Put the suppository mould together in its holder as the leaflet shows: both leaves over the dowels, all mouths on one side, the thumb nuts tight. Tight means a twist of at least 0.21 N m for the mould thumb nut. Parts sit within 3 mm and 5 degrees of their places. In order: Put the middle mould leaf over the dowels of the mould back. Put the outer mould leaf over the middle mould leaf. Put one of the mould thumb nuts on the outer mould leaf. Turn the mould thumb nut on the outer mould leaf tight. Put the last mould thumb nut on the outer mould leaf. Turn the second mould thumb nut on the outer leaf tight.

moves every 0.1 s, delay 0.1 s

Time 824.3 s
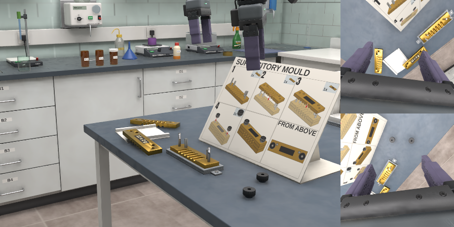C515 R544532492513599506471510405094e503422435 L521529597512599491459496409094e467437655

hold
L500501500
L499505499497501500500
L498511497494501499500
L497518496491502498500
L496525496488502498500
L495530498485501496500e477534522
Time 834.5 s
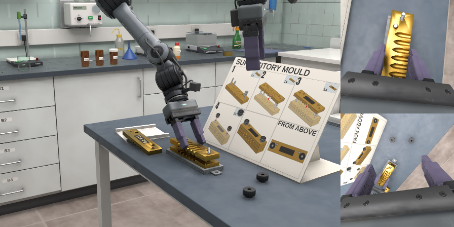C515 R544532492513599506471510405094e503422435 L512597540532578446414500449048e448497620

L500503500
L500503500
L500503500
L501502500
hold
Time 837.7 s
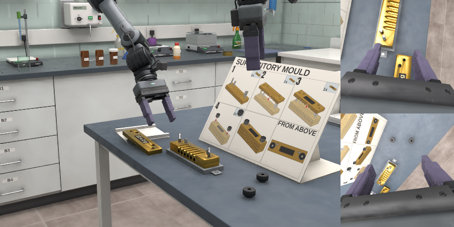C515 R544532492513599506471510405094e503422435 L486584564534577446414501449064e428491661

L463500531
L472500523
hold
L499500500
hold
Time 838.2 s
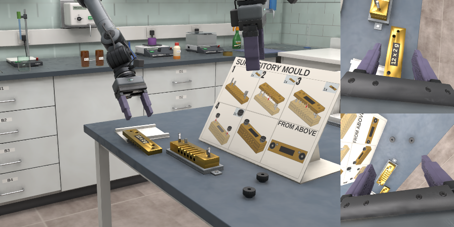C515 R544532492513599506471510405094e503422435 L472584576534576444414501449064e419488670

hold
hold
hold
L500500501
hold
hold
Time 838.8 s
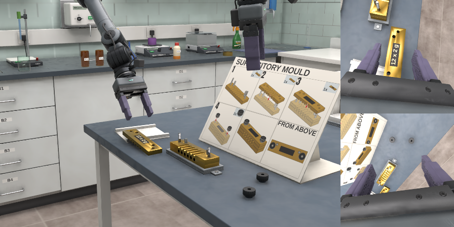C515 R544532492513599506471510405094e503422435 L472584576534576444414501449064e419488670

L501503499500500500504
L503516494502499501500
L505529489504499502500
L505532489504500502500
L503530495503500502500
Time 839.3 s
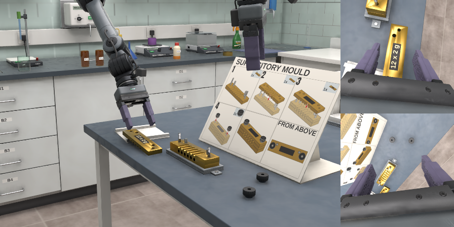C515 R544532492513599506471510405094e503422435 L474595572532579448414501449068e422494662

L500525500502500501500
L499519501
L499510501
hold
hold
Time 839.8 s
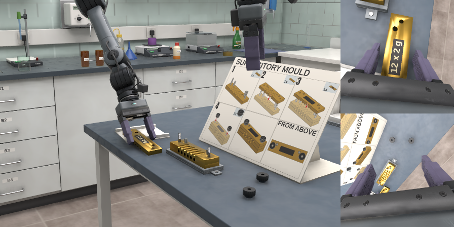C515 R544532492513599506471510405094e503422435 L474603572532580449414501449068e423497657

hold
L501500500500500500469
hold
hold
hold
hold
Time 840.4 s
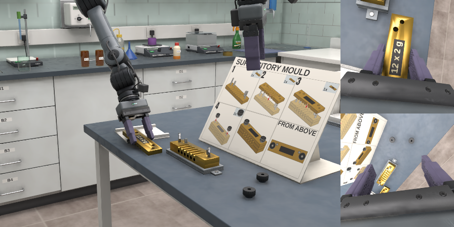C515 R544532492513599506471510405094e503422435 L474603572531580449414501449048e423497657

L500500500
L500497500
L500484500
L502469498
L509461489498500499500
L515461478497500498500
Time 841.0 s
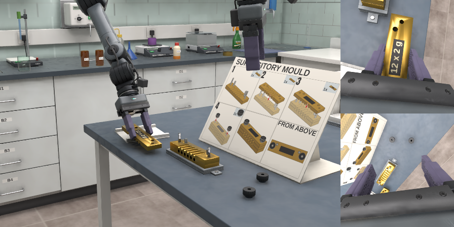C515 R544532492513599506471510405094e503422435 L474597572531581450414501449048e423495660

L521472466497500498500
L526487459497500498500
L527495457497500499500
L526496458497500499500
L526497459497500498500
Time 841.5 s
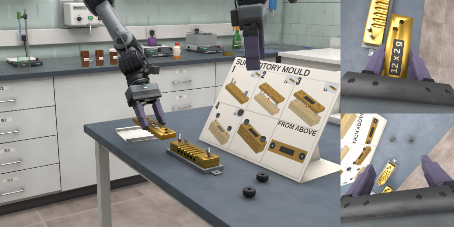C515 R544532492513599506471510405094e503422435 L487587551533577445414501449048e435497647

L526498459
L524497462498500499500
L520496468497500499500
L511497483
hold
